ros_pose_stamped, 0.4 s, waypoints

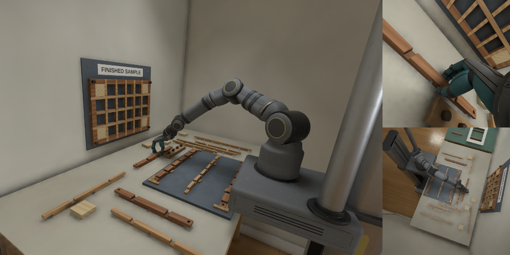R 630 -121 817, 0 0 -100, 100 -3 0, 19, tips 13 22 105, 20 54 105, 5 54 105. Base. Camera 101 663 1236, 39 -88 -27, -90 -43 9
pose: {position: {x: 0.6301, y: -0.1207, z: 0.8171}, orientation: {x: -0.716, y: -0.698, z: 0.001, w: 0.000}}
gripper: {position: 0.0192}
thumb: {thumb_x: 0.0128, thumb_y: 0.0224, thumb_z: 0.1046}
index: {index_x: 0.0200, index_y: 0.0541, index_z: 0.1054}
middle: {middle_x: 0.0051, middle_y: 0.0544, middle_z: 0.1053}
base: {forward: 0.0000, left: 0.0000, turn_left: 0.000}

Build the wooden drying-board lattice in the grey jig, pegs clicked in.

pose: {position: {x: 0.6300, y: -0.1206, z: 0.8299}, orientation: {x: -0.713, y: -0.701, z: 0.000, w: 0.000}}
gripper: {position: 0.0024}
thumb: {thumb_x: 0.0138, thumb_y: 0.0395, thumb_z: 0.0996}
index: {index_x: 0.0190, index_y: 0.0456, index_z: 0.1032}
middle: {middle_x: 0.0052, middle_y: 0.0475, middle_z: 0.1024}
base: {forward: 0.0001, left: 0.0003, turn_left: 0.000}
